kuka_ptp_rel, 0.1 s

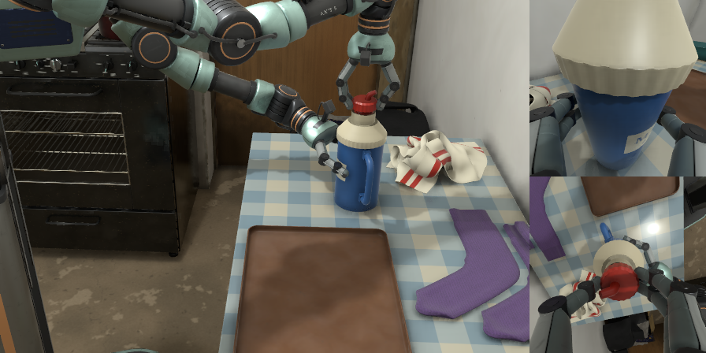R joints 58 -18 43 -9 -103 -137, 652 -63 238, -1 1 -100, -87 50 1, 42, tips 0 -29 145, 12 30 146, -12 31 146. L joints 31 -10 36 78 -47 -16, 650 -57 95, 49 -82 -30, -86 -51 0, 88, tips 0 55 145, 12 -50 147, -12 -51 147. Torso joints 842. Base. Camera 135 -1144 741, 23 83 -50, 96 -27 0

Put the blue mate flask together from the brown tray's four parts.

R: PTP_REL {A1 -0.71, A2 -0.15, A3 1.27, A4 -0.43, A5 -0.37, A6 11.93}
R: GRIP(27.5)
L: GRIP(73.3)
